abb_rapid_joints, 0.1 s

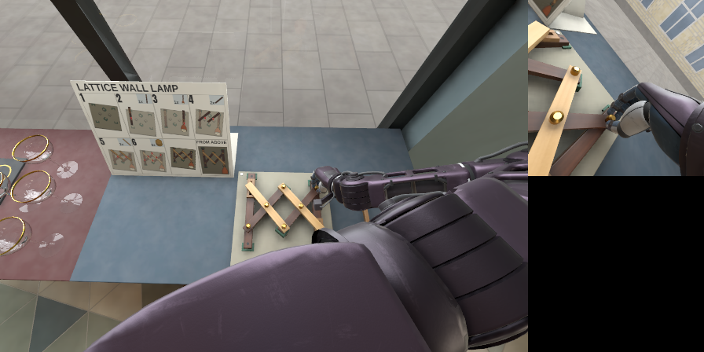R joints -6 79 -51 133 -7 -56 94, 292 -279 60, 0 0 -100, 99 -15 0, 7, tips 12 29 104, 21 48 105, 5 49 104, -8 36 48, -18 35 43. Torso joints 756. Base. Head -22 63. Camera 108 -27 657, 42 -17 -89, -38 -92 0
MoveAbsJ [-6.5,78.8,-51.4,132.8,-6.7,-56.3,94.1], vmax, fine, tool0;
g_MoveTo 6.8;
Set_thumb [12.2,29.1,104.1];
Set_index [20.6,48.5,105.1];
Set_middle [4.8,48.5,104.4];
Set_ring [-8.1,35.6,47.6];
Set_little [-18.2,34.6,43.2];
Set_torso [755.9];
Set_base [0.0,0.0,0.0];
Set_head [-22.3,62.9];

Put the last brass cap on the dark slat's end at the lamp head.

MoveAbsJ [-6.5,78.7,-51.4,132.5,-6.8,-56.0,94.1], vmax, fine, tool0;
g_MoveTo 0.0;
Set_thumb [13.2,36.4,102.0];
Set_index [19.5,43.5,103.3];
Set_middle [4.7,46.1,103.3];
Set_ring [-8.2,35.0,48.1];
Set_little [-17.9,34.7,43.2];
